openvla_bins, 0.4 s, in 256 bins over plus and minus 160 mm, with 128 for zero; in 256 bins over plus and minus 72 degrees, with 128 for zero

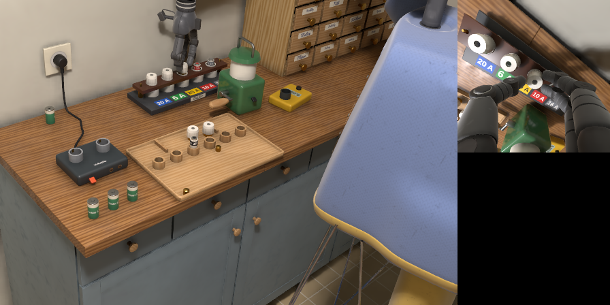R -146 -286 1884, -10 82 57, 28 -52 80, 30, tips 0 -27 176, 15 26 178, -15 25 178. Camera 1817, 9 -82 -57

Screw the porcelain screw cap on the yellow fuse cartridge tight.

129 131 130 133 87 100 50 128 128 128 128 128 128 128 128 128
